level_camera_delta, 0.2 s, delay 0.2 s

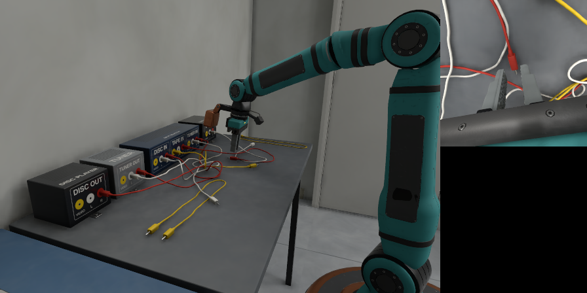R 58 346 1107, -12 99 5, -37 0 -93, 22. Camera 1198, 0 29 96, 100 -1 0

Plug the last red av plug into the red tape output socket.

R499534500501500501500
